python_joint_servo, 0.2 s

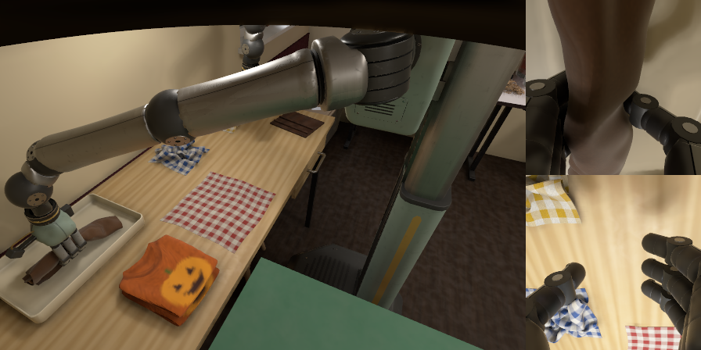R joints 107 31 -123 109 -61 -2 -13, 530 -163 922, 14 -1 -99, -99 3 -15, 48, tips 0 -34 145, 23 32 146, 0 32 147, -23 32 146. L joints 78 30 -140 16 -41 45 -74, 680 554 815, 16 0 -99, 99 -1 16, 5, tips 0 12 144, 23 -10 146, 0 -11 147, -23 -9 146. Torso joints 765. Base. Camera 36 749 1446, 32 -70 -64, -91 -42 1
right.servo_j([1.869, 0.536, -2.145, 1.895, -1.069, -0.033, -0.227])
right.gripper.move(0.048)
right.move_thumb(0.000, -0.034, 0.145)
right.move_index(0.023, 0.032, 0.146)
right.move_middle(0.000, 0.032, 0.147)
right.move_ring(-0.023, 0.032, 0.146)
left.servo_j([1.355, 0.516, -2.435, 0.278, -0.712, 0.782, -1.283])
left.gripper.move(0.005)
left.move_thumb(0.000, 0.012, 0.144)
left.move_index(0.023, -0.010, 0.146)
left.move_middle(0.000, -0.011, 0.147)
left.move_ring(-0.023, -0.009, 0.146)
torso.move(0.765)
base.move(0.000, 0.000, 0.000)

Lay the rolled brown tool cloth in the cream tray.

right.gripper.move(0.049)
right.move_ring(-0.023, 0.032, 0.147)
left.servo_j([1.341, 0.511, -2.452, 0.259, -0.669, 0.800, -1.250])
left.gripper.move(0.000)
left.move_thumb(0.000, 0.010, 0.143)
left.move_index(0.023, -0.010, 0.145)
left.move_middle(0.000, -0.009, 0.145)
left.move_ring(-0.023, -0.009, 0.145)
